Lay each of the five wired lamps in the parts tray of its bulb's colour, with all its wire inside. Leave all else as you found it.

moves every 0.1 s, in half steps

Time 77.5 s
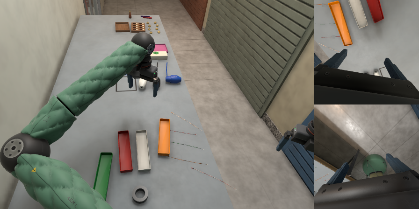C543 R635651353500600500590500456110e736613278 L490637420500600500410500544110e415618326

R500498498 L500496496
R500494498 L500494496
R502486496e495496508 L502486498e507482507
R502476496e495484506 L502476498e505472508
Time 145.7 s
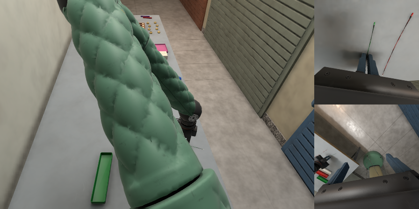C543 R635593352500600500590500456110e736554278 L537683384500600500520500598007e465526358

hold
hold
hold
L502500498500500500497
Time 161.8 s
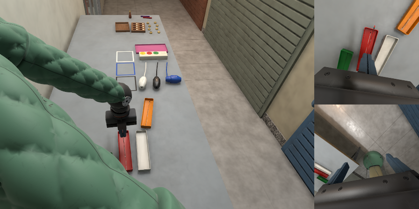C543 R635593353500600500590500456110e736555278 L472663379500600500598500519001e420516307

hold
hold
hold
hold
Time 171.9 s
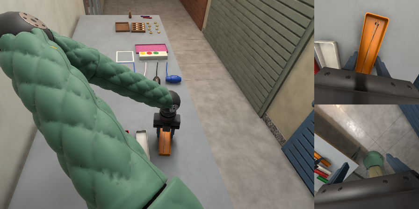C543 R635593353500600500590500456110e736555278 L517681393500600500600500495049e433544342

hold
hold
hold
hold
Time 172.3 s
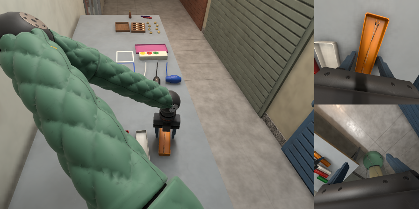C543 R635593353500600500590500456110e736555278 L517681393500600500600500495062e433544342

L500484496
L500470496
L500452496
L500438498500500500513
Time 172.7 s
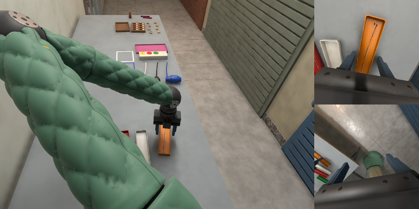C543 R635593353500600500590500456110e736555278 L517674393500600500600500495062e431543339

L510430505e507472495
L521428514
L534428521
L540436526
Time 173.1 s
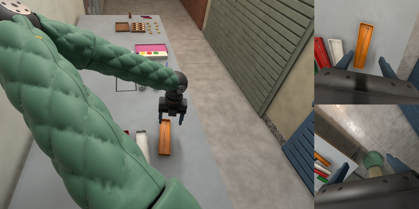C543 R635593352500600500590500456110e736555278 L522659397500600500600500495075e432536337

L534450523
L525464516
L513476507
hold
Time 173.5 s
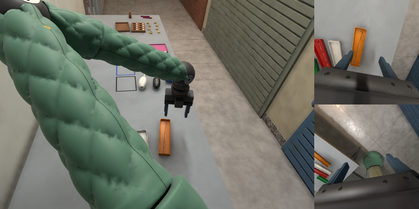C543 R635593353500600500590500456110e736555279 L527653401500600500600500495075e436532339

L500496496
hold
hold
hold
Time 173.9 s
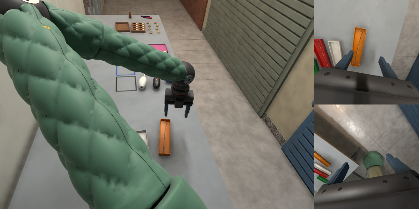C543 R635593353500600500590500455110e736555278 L527653401500600500600500495075e436532340

L502496498
hold
hold
hold
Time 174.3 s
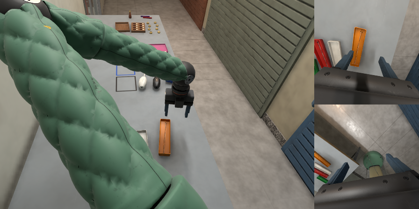C543 R635593353500600500590500456110e736555278 L527653401500600500600500495075e437532340

hold
hold
hold
hold
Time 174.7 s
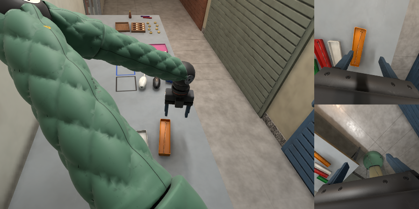C543 R635593353500600500590500456110e736555278 L527653401500600500600500495075e437532340

hold
hold
hold
hold
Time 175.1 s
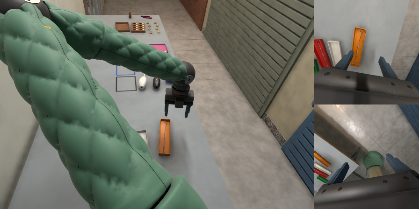C543 R635593353500600500590500456110e736555278 L527653401500600500600500495075e437532340

done
